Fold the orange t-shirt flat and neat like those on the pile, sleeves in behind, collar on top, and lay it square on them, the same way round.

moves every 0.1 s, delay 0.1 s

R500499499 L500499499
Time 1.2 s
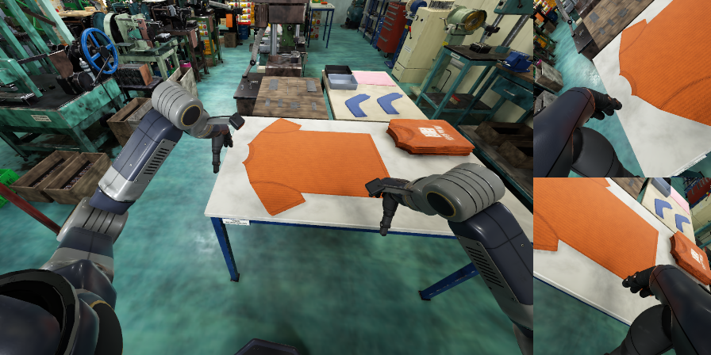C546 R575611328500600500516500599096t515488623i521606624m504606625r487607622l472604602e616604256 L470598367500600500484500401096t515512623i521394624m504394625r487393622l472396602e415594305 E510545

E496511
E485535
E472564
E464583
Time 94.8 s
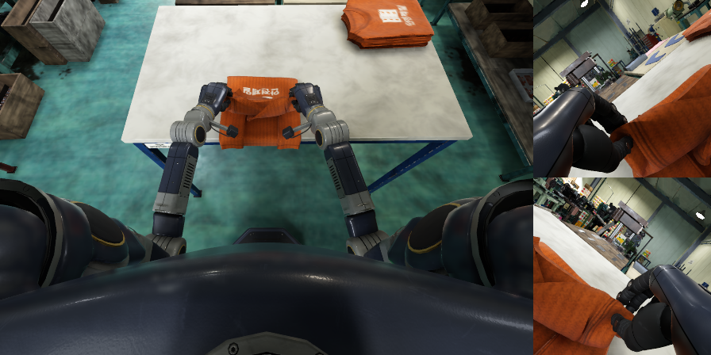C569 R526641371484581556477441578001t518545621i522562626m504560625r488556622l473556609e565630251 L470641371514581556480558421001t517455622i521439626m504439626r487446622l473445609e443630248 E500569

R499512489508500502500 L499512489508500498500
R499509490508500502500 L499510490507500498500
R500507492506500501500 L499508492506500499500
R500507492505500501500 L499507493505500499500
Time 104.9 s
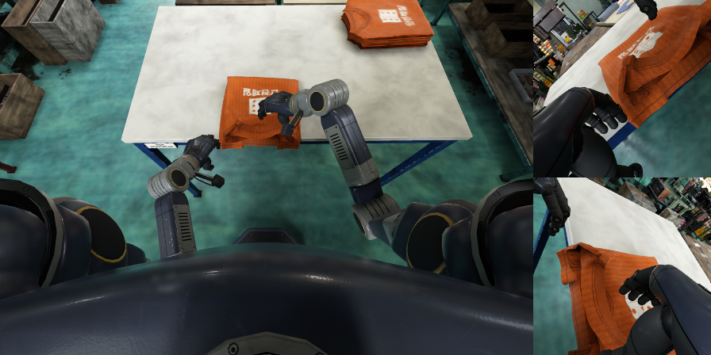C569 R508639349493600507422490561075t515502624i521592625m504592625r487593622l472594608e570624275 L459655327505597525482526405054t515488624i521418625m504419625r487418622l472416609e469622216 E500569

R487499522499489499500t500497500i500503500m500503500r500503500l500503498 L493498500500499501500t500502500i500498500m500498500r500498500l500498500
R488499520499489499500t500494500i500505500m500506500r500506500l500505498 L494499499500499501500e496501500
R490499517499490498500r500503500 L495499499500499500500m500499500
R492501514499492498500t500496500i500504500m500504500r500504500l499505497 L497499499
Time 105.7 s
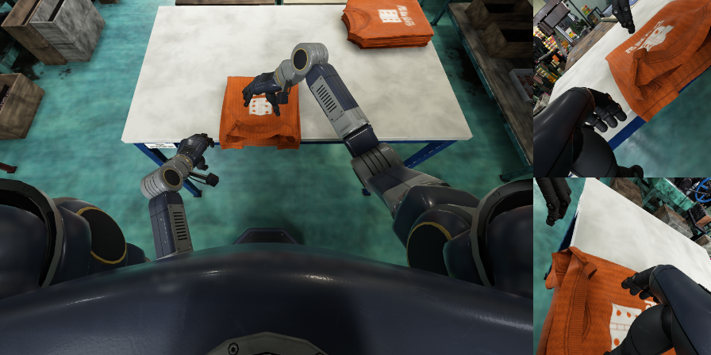C569 R499640365498600501407498536096t515491624i521603625m504602625r487603622l472600605e567610298 L454654327504597526485526405059t515490624i521416625m504416625r487415622l472413609e469622216 E500569

R497516506500496499500
R498517502500497499500
R500516499e501501499
R500514495
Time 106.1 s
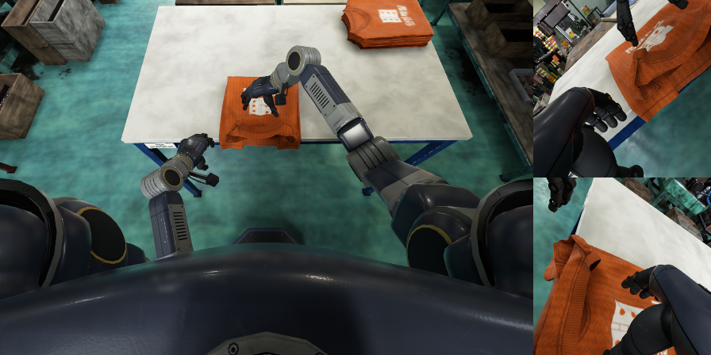C569 R497647368500600500404500529096t515489623i521604625m504604625r487605622l472603603e564608300 L454654327504597526485526405059t515490624i521416625m504416625r487415622l472413609e469622216 E500569

R501510494
R500507490
R500505485
R501503479
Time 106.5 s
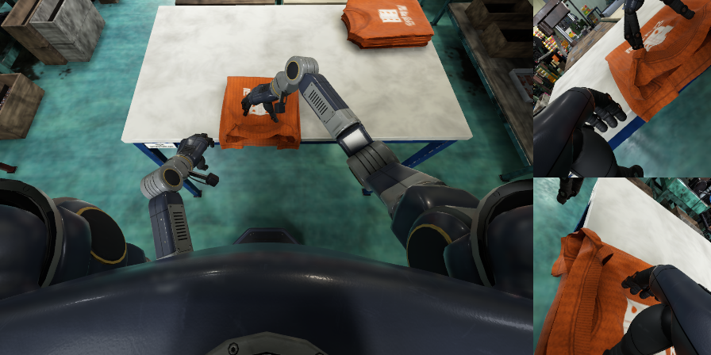C569 R497653366500600500404500529096t515489623i521604625m504604625r487605622l472603603e565610298 L454654327504597525485526405059t515490624i521416625m504416625r487415622l472413609e468622216 E500569

R501502474
R500502471
R500502472
R500503475
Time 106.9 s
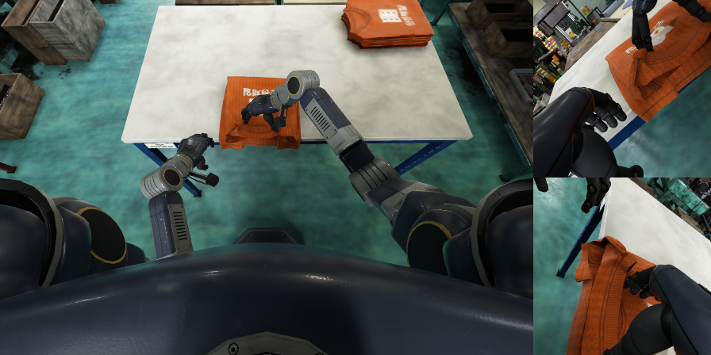C569 R497655355500600500404500529096t515489623i521604625m504604625r487605622l472603603e568617289 L454654327504597525485526405059t515490624i521416625m504416625r487415622l472413609e468622216 E500569

R500505476500500500500
R500506476
R500505477
R500505477
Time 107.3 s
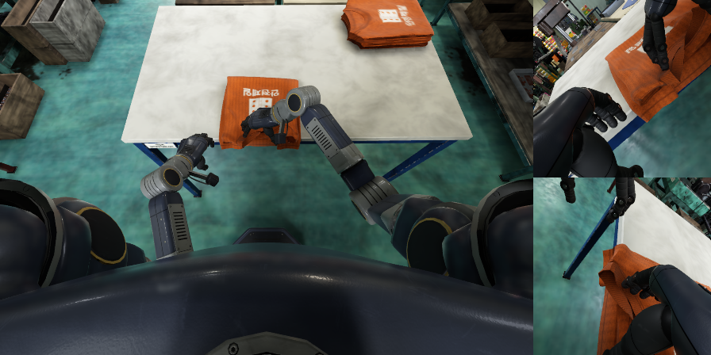C569 R498657345500600500404500529096t515489623i521604625m504604625r487605622l472603603e568622280 L454654327504597525485526405059t515490624i521416625m504416625r487415622l472413609e468622217 E500569

R501506476
R501505475
R500504475
R500504474
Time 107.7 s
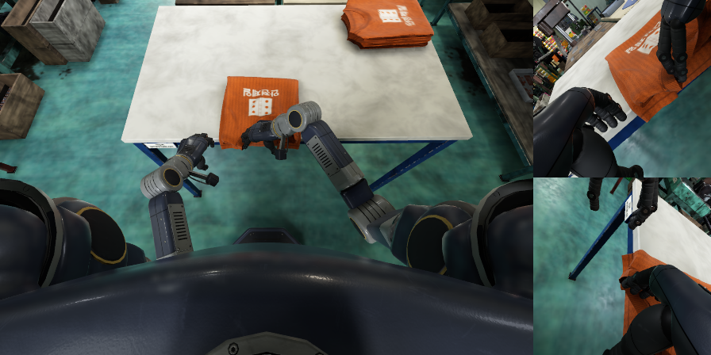C569 R498659335500600500404500529096t515489623i521604625m504604625r487605622l472603603e568626269 L454654327504597525485526405059t515490624i521416625m504416625r487415622l472413609e468622217 E500569

R500504476
R500502485
R500500494
hold
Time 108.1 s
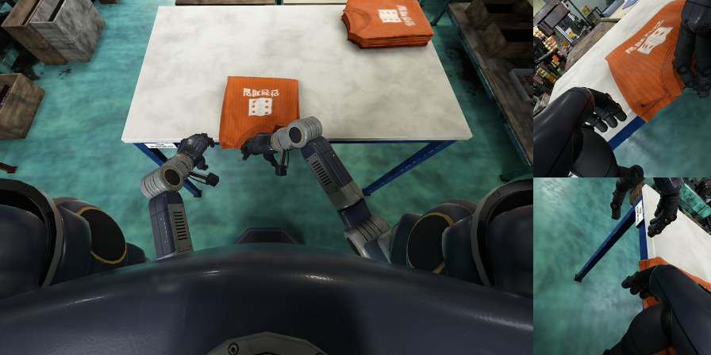C569 R498661326500600500404500529096t515489623i521604625m504604625r487605622l472603603e565629259 L454654327504597526485526405059t515490624i521416625m504416625r487415622l472413609e468622217 E500569

hold
hold
R506490500500502500500t500505502i500497501r500498500l500498501
R512481500500505499500t500510503i500495502m500498500r500495500l500497502
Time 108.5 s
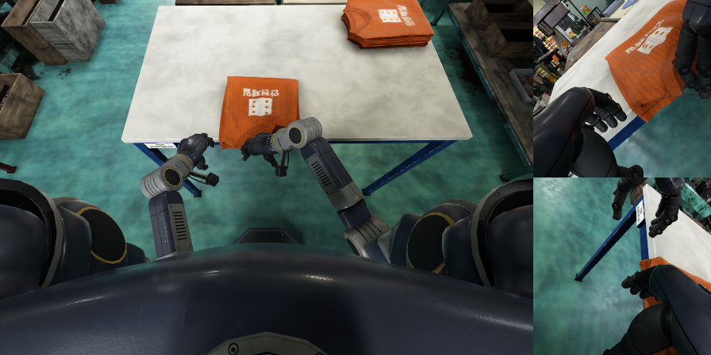C569 R498661325500600500404500529096t515489623i521604625m504604625r487605622l472603603e565629259 L454654327504597525485526405059t515490624i521416625m504416625r487415622l472413609e468622217 E500569

R514478501499506499500t500504501i500497501m501500500
R514479502499505499500t500508502i500496501m500498500r500496500l501497502
R513480503499505498500t500498499i500502499m500497500
R513482503499506498500t500500499i500500499m500495500r500496500l500496502e507497508
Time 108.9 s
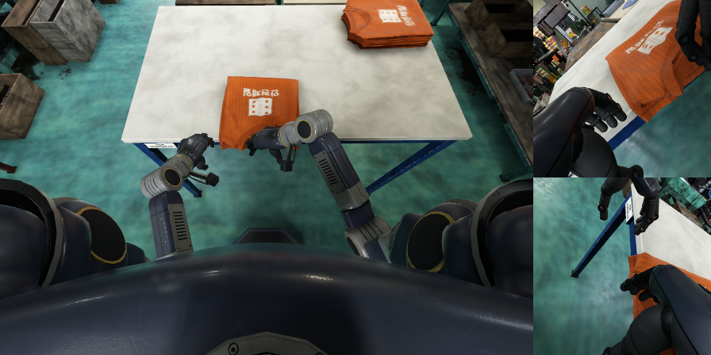C569 R503653326501600500407501536089t515497625i521599626m504603625r487600622l472600605e566629259 L454654327504597526485526405059t515490624i521416625m504416625r487415622l472413609e468622217 E500569

R512484503500506499500i500499499m500495500r500496500l500498501
R512486504500505499500t500501499i500497500m500495500r500496500l500498501
R511488504499505498500t500503500i500496500m500495500r500496500l500497501
R510490505499506498500t500504500i500496500m500495500r500496500l500496502
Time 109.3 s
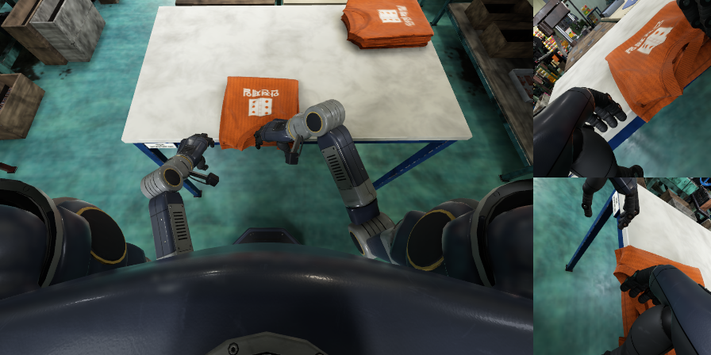C569 R509645328503600499410503544085t515497625i521597626m504597625r487595622l472596607e568628262 L454654327504597526485526405059t515490624i521416625m504416625r487415622l472413609e468622217 E500569

R510492508499506499500t500504500i500496500m500495500l500497501
R510493510499506499500t500504500i500496500m500495500r500497500l500498501
R511493514499506498500t500504500i500496500
R511494517499506498500t500504500i500496500m500497500r500497500l500498501
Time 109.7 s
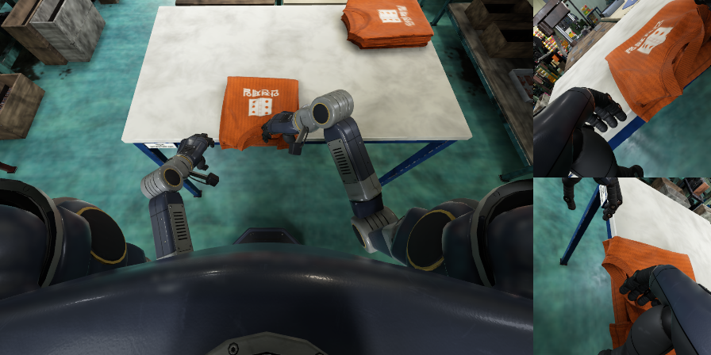C569 R513642331505600497414506551075t515502625i521593626m504592625r487592622l472592608e569627266 L454654327504597525485526405059t515490624i521416625m504416625r487415622l472413609e468622217 E500569

R510494520499506498500t500501500i500501500m500499500
R509495521499506498500t500508500i500497500m500497500r500497500l500497501
R509496522499506498500t500502500i500498500
R508496523499506499500t500505500m500498500r500497500l500497500
